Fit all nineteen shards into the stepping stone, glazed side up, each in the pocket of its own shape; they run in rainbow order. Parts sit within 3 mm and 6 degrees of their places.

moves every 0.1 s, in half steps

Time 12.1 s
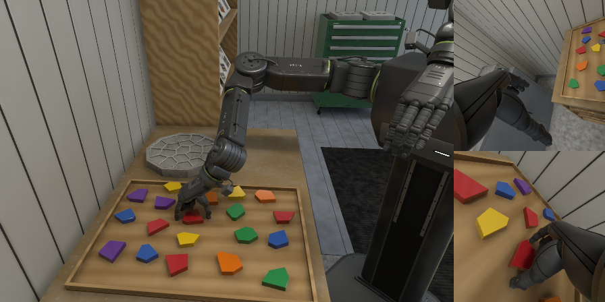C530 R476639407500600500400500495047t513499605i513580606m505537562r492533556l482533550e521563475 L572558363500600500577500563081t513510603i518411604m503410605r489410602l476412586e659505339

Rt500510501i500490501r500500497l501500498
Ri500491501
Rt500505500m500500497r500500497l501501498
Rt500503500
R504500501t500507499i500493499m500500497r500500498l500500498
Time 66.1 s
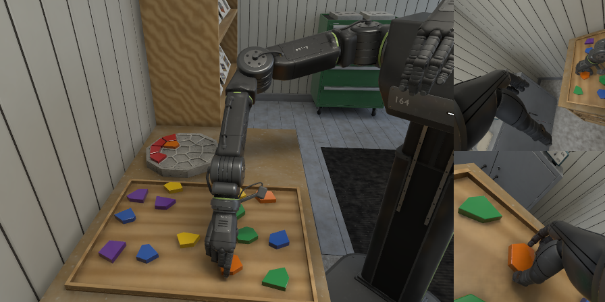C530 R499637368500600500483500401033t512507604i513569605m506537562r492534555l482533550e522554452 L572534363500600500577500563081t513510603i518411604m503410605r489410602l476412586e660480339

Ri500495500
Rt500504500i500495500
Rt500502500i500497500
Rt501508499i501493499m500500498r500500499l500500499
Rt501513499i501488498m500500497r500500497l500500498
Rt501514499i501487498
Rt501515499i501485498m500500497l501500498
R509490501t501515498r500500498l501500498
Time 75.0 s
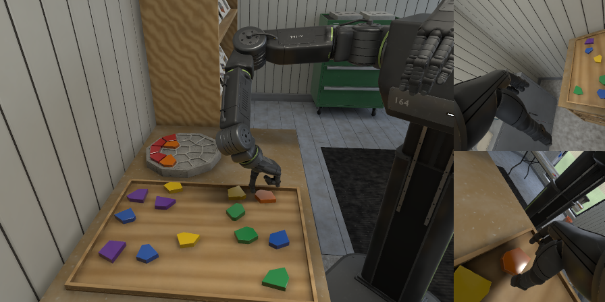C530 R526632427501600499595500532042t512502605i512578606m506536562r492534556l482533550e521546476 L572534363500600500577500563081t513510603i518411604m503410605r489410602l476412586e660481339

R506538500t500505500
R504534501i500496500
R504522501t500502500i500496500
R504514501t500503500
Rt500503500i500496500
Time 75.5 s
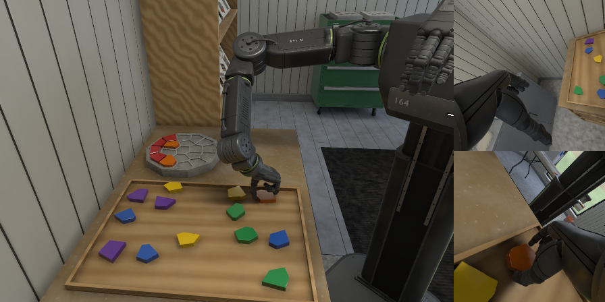C530 R526637427501600500595500532034t512507605i512571606m506536562r492534556l482533550e521549474 L572534363500600500577500563081t513510603i518411604m503410605r489410602l476412586e660481339

Rt500503500i500496500
Rt500503500i500496500
Rt500504500i500496500
Ri500499500
Ri501496500l500500499
Rt501508499i501490499m500500498r500500498l500500498
Rt501513499i502485498m500500497l501500498
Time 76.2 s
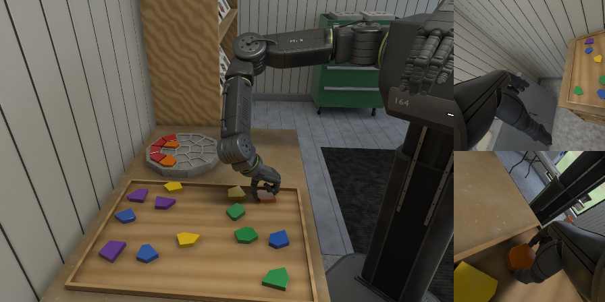C530 R526637427500600500595500532029t512510605i513567606m506536561r492534555l482533549e521550474 L572534363500600500577500563081t513510603i518411604m503410605r489410602l476412586e660481339

Rr500500497l501500498
Rt501515498i501485498m500500497l501501498
R504500501m500500497r500500498
Rr500500498l500500498
Rm500500497r500500498l500500498
hold
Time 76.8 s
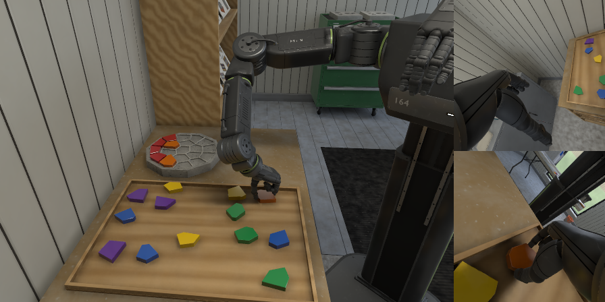C530 R526637427500600500595500532028t512511605i512567605m506536557r492534551l483533546e521550474 L572534363500600500577500563081t513510603i518411604m503410605r489410602l476412586e660481339

Rm500500497r500500498l500500498
hold
hold
R504488501m500501499r500501498l500501499
R502474501
R499456504500506500500
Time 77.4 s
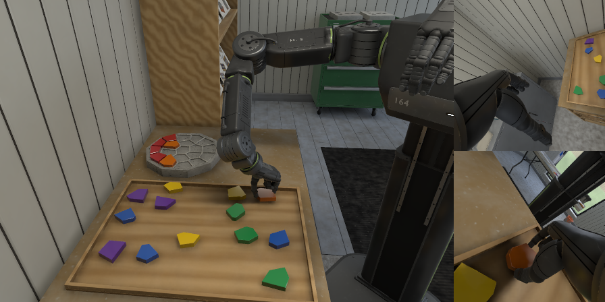C530 R526635427500600500595500532028t512511605i512567605m506537553r492535548l482534543e521549475 L572534363500600500577500563081t513510603i518411604m503410605r489410602l476412586e660481339

R493446511500514500500e503476522
R481444520500530500500m500501500r499501499l500501499
R467448529500544500500
R453466539500562500500
R443480547500576500500
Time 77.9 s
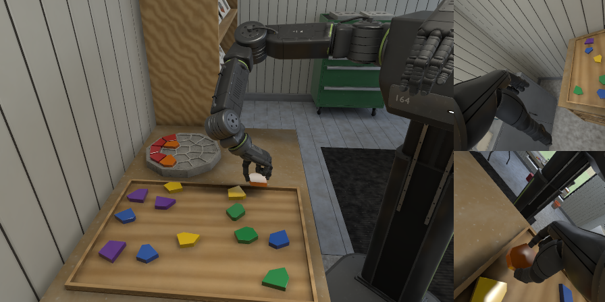C530 R521626431500600499600500509029t512511605i512567605m506538553r491536547l482535543e523544485 L572534363500600500577500563081t513510603i518411604m503410605r489410602l476412586e659480338

R437492553502586499500
R435498555502590499500
R433498556501590502500
R433500556501590502500
R433500556501590502500
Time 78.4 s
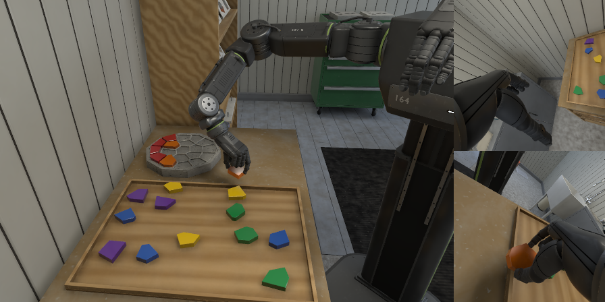C530 R505625443500600499582500443029t512511605i512567605m506538553r491536547l482535543e529545501 L572534363500600500577500563081t513510603i518411604m503410605r489410602l476412586e659480338

R433500556500590500500
R433498556501590502500
R433498556501590502500
R433498556501592502500
R435498555500590500500
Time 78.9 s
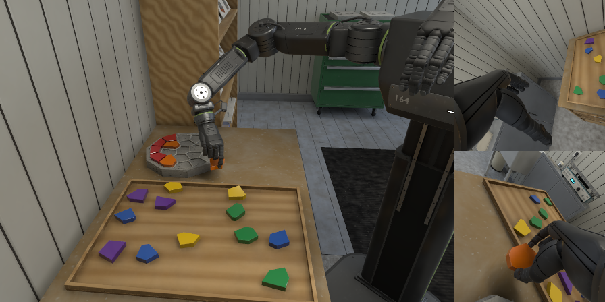C530 R490625455500600500530500405029t512511605i512567605m506538553r491536547l482535543e536546512 L572534363500600500577500563081t513510603i518411604m503410605r489410602l476412586e659480338

R435498553500590500500
R435498553500590500500
R437498553502590501500
R437496553502590501500
R437496553501590502500
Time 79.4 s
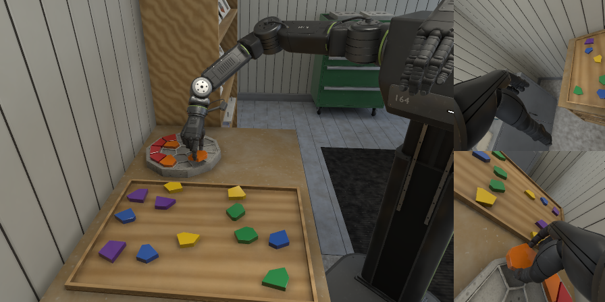C530 R475625466501600500467500406029t512511605i512567605m506538553r491536547l482535543e541545518 L572534363500600500577500563081t513510603i518411604m503410605r489410602l476412586e659480338

R437496553501590502500t499514498r500501500
R436496551501592502500
R437496548502592501500
R437496548502590501500
R437498547502590501500
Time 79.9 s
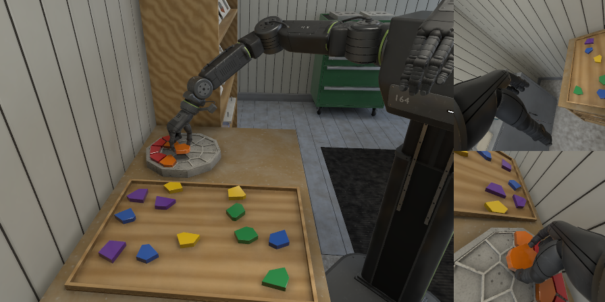C530 R460625478501600500416501446029t511511604i512567605m506538553r491536547l482535543e542545519 L572534363500600500577500563081t513510603i518411604m503410605r489410602l476412586e659480338

R441498545502584501500
R446500542503576503500t502514498
R459504531503562503500
R472512523503546503500
R486516510502528501500
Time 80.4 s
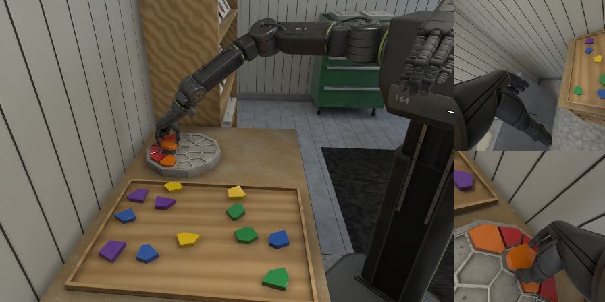C530 R449626486501600500401501490029t512511604i512567605m506538553r491536547l482535543e538546514 L572534363500600500577500563081t513510603i518411604m503410605r489410602l476412586e659480338

R499516502
R506510498
hold
hold
hold
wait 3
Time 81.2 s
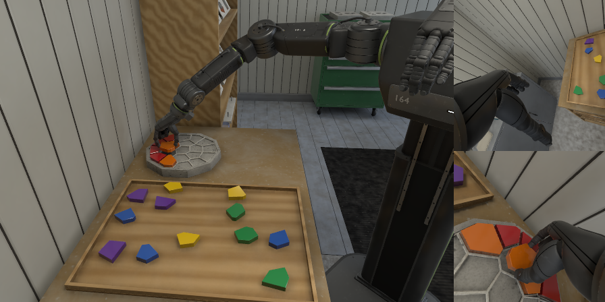C530 R449628486501600501400501493029t512511604i512567605m506538553r491536547l482535543e536547512 L572534363500600500577500563081t513510603i518411604m503410605r489410602l476412586e660480338

R509498495
hold
hold
hold
R511502496501502502500
R513508496
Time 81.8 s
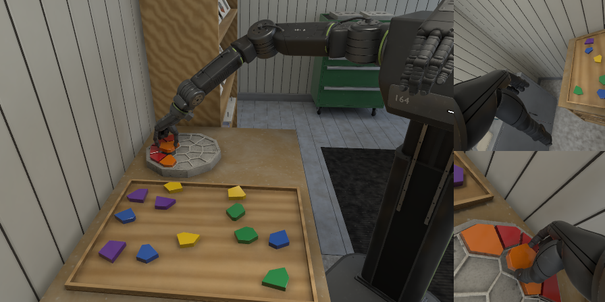C530 R448628486500600501400500494029t512511604i512567605m506538553r491536547l482535543e536547512 L572534363500600500577500563081t513510603i518411604m503410605r489410602l476412586e660480338

R513512496
R513512496501500502500
hold
hold
hold
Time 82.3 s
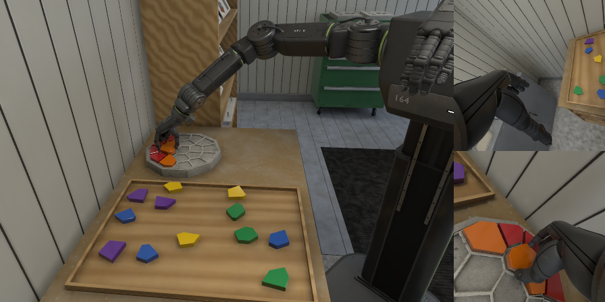C530 R449630486499600501400499494029t512511604i512567605m506538553r491536547l482535543e536547511 L572534363500600500577500563081t513510603i518411604m503410605r489410602l476412586e659480338

hold
R510500497t501507499i501492499
Rt500501500i500499500
Rt500499500i500501500
R510496499t500499500i500502500
R510486499t500498500i500503500
R511478496t500498500i500503500
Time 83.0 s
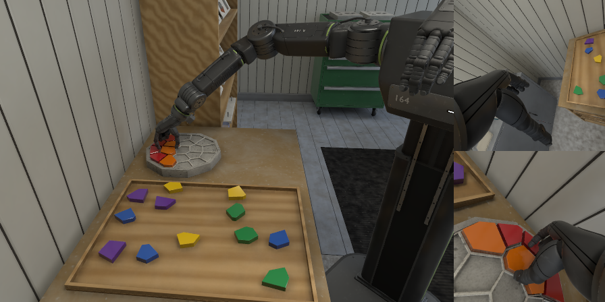C530 R449630486499600501400499494032t512509604i512569605m506538553r491536547l482535543e536547511 L572534363500600500577500563081t513510603i518411604m503410605r489410602l476412586e659480338

R515474493500494500500t500492500i500508500m500499503r500498502l500499503
R519474488500484500500t500494500m500498506r500499502
R528482481500468500500t501495500m500498506r500498505l500498505
R537490470498452499500m500500506r500500504l500499502
R548496460498434499500i501500500r500499503
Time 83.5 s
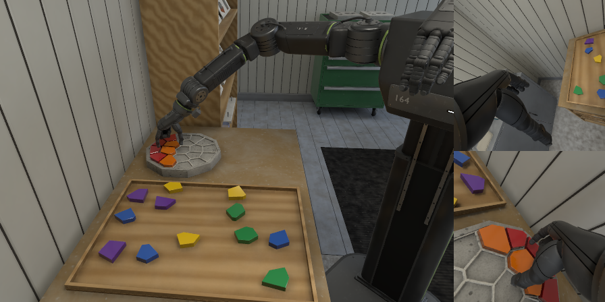C530 R452626482499600500403499475042t513502605i512577606m506536560r492534552l481533547e538546515 L572534363500600500577500563081t513510603i518411604m503410605r489410602l476412586e659480338

R554496452498420499500m500501503r500500502l501500501
R559496448498410501500r500500502
R561496446498406501500t500501500r500500502
R560494444498404501500r500500502l500500501
R560496442498404501500l500500501
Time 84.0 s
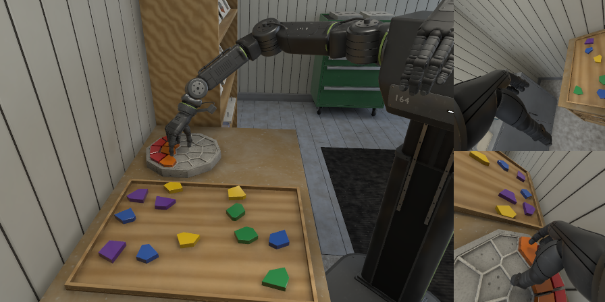C530 R463626473499600500437500422042t513502604i513576606m506537562r492534555l482533548e540546517 L572534363500600500577500563081t513510603i518411604m503410605r489410602l476412586e659480338

R560496442498404501500l500500501
R560498444498404499500l500500502
R560498444498404499500
R563498445499404498500e457522442
R562498443499404498500e455520434
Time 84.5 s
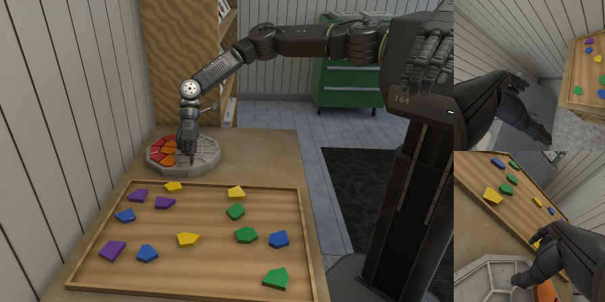C530 R474626461499600499500499400042t513502604i513576606m506537562r492534555l482533550e536549512 L572534363500600500577500563081t513510603i518411604m503410605r489410602l476412586e659480338

R561496446499404498500e453520429
R559496446499404498500e453518422
R561498448501404498500e454514418
R561498448502404499500e456516417
R561498448502404499500e460516416
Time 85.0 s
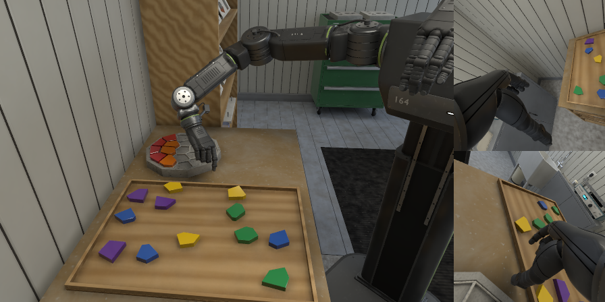C530 R485625450499600499563499423042t513502604i513576606m506537562r492534555l482533550e530550502 L572534363500600500577500563081t513510603i518411604m503410605r489410602l476412586e660481338

R561500446501404498500e459506406
R561500446501404498500e457480394
R561498446502404499500e455458382
R558496449500406500500e462446378
R554498452501408502500e473454379 Le471496507
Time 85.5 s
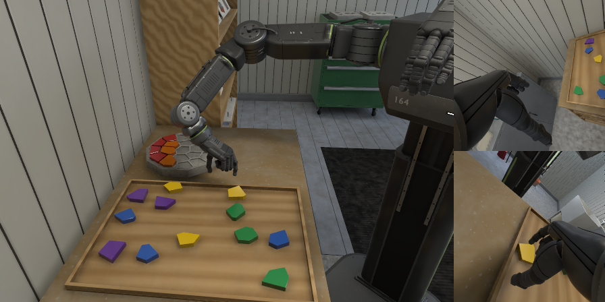C530 R497626439500600499598499481042t513502604i513576606m506537562r492534555l482533550e523543485 L572534363500600500577500564081t513510603i518411604m503410605r489410602l476412586e660481339

R554502456502414501500e481466384
R547514463502424499500e489494403
R541522469502438499500e492514419
R529526479502458499500
R519522488500476500500
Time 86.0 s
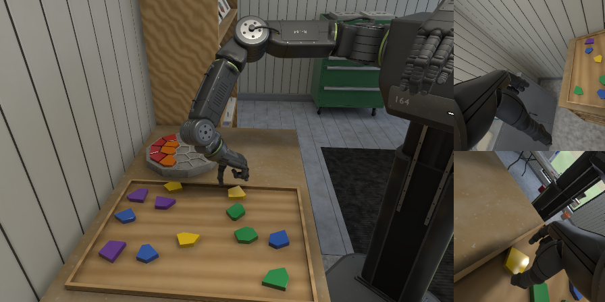C530 R504629432500600500596500528042t513502604i513576606m506537562r492534555l482533550e521538468 L572534363500600500577500563081t513510603i518411604m503410605r489410602l476412586e660480339

R511514495
R508506500500496500500
hold
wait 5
R505500503
hold
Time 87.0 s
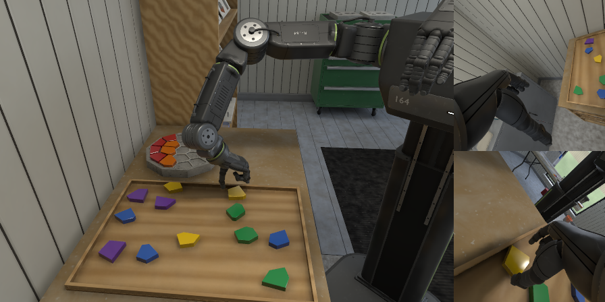C530 R505631432501600500595499531042t513502604i513576606m506537562r492534555l482533550e520539467 L572534363500600500577500563081t513510603i518411604m503410605r489410602l476412586e660480339

hold
R505514503t500504500i500496500e500534492 Le471500507
R505530503e501546491
R503536503t500504500i500496500e500554485
R503534503t500504500i500496500e500546481
R504522501t500504500i500496500
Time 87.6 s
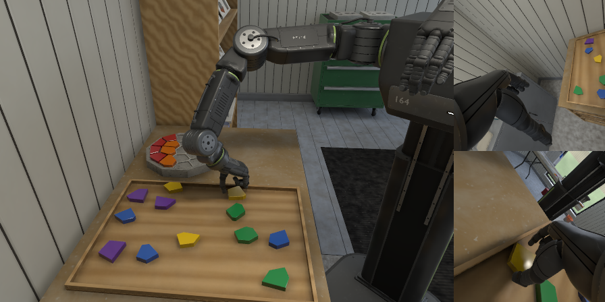C530 R505636432501600500595499530035t513506604i513572606m506537562r492534555l482533550e520544467 L572534363500600500577500563081t513510603i518411604m503410605r489410602l476412586e660480339

R506512500i500496500
R506504500t500504500i500496500
Rt500504500i500495500
Rt500504500i500495500
R504500501t500504500i500495500
hold
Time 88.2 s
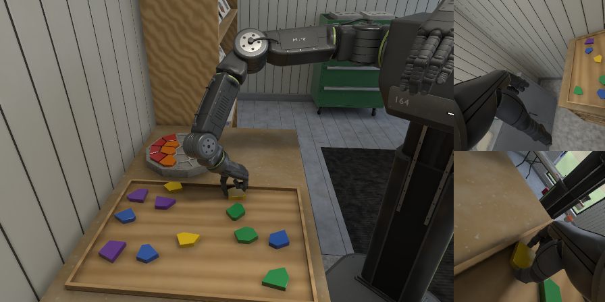C530 R505637432501600500595499530027t513511605i513565606m506537562r492534555l482533550e520546466 L572534363500600500577500563081t513510603i518411604m503410605r489410602l476412586e660480339

Rt500509499i500491499m500500498r500500498l501500498
Rt500514498i501487497m500500497
Rt501514498r500500498
R504492501t501516498i502485497m500500497r500500498l501500498
R504480501r500500498
R504464505501504502500m500500497r500500498l500500498
R501450510501510502500r500500498l500500498e499476509
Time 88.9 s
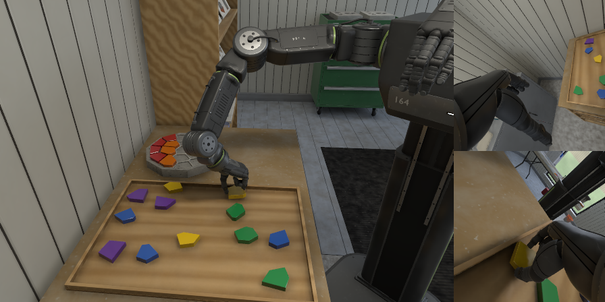C530 R505635432501600500595499530025t513513605i513564605m506537557r492534552l483533547e520544468 L572534363500600500577500563081t513510603i518411604m503410605r489410602l476412586e660481339

R494442521500524500500e502468514
R485442534499538498500m500500498r500500498l500500498e501472525
R477454549501556498500e507490550
R469472564501574496500e509520570
R465488576501586496500m500500498r500501498l500501499e514540588
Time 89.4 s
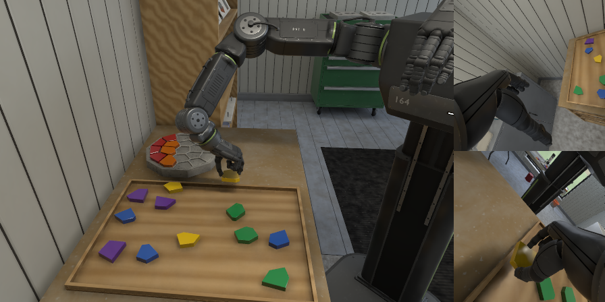C530 R501625439501600500600499501025t513513605i513564605m506537555r492534549l482533545e522538479 L572534363500600500577500563081t513510603i518411604m503410605r489410602l476412586e660480339

R463496583501592496500e522552592 Le471500507
R461498585499594496500e529550587
R461498585499594496500e530546577
R461498585499594496500e536536570
R463498585499594498500m500501499r500501499l500501499
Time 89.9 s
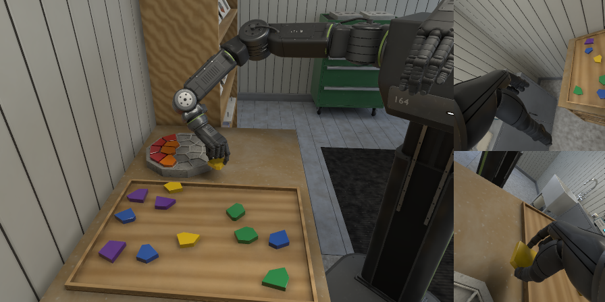C530 R492625456504600497579495438025t513513605i513564605m506537553r492535548l482534544e529545500 L572534363500600500577500563081t513510603i518411604m503410605r489410602l476412586e660481339

R463498585498594499500
R463498583498594499500
R463498583498594499500
R462496581498594499500
R462496581496594501500
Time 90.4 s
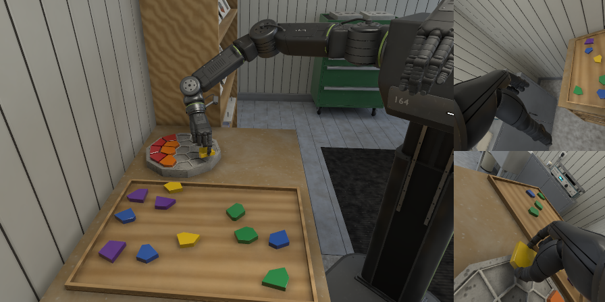C530 R482625473502600493522493403026t513513605i513564605m506538552r492536547l482535543e539547515 L572534363500600500577500563081t513510603i518411604m503410605r489410602l476412586e660481339

R464496580496594501500
R464498580496594501500
R464498580496594501500
R466498580497596503500
R465498578497596503500
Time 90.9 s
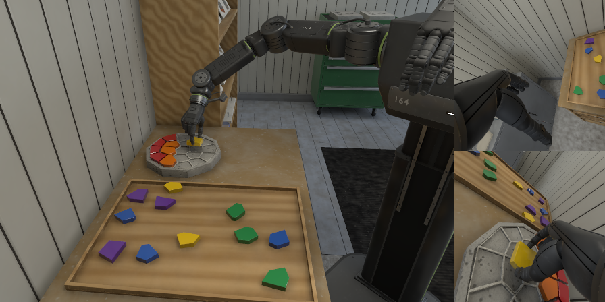C530 R473625490496599490456490411026t513513605i513564605m506538552r492536547l482535543e549546525 L572534363500600500577500563081t513510603i518411604m503410605r489410602l476412586e660481338

R465496576497594505500
R465498576499594502500
R465498571499590504500
R469498564499584504500
R474500552499570504500
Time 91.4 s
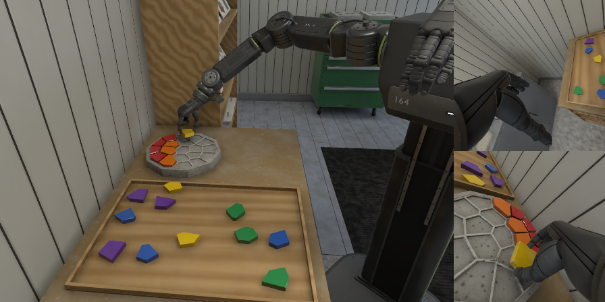C530 R465625505489599494413488452026t513513605i513564605m506538552r492536547l482535543e553542529 L572534363500600500577500563081t513510603i518411604m503410605r489410602l476412586e660481338

R481504535499554504500
R491510517501536502500
R499512504501520502500
R505510496500510500500
hold
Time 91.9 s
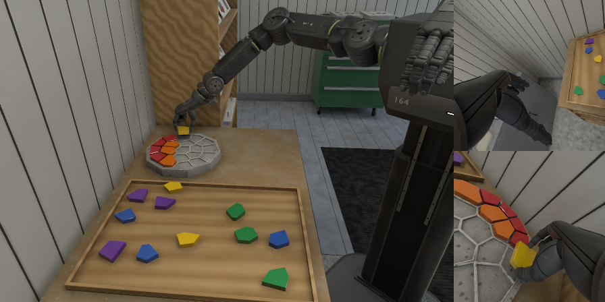C530 R460626513486599497403486481026t513513605i513564605m506538552r492536547l482535543e550540526 L572534363500600500577500563081t513510603i518411604m503410605r489410602l476412586e660481338

R510502491
hold
hold
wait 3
R509498489
R509498487
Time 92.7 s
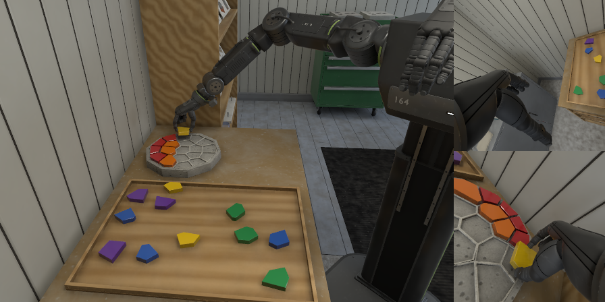C530 R460627513487599497403486482026t513513605i513564605m506538552r492536547l482535543e550540526 L572534363500600500577500563081t513510603i518411604m503410605r489410602l476412586e660481338

hold
hold
hold
hold
R514506490502504501500
R515514487502506501500
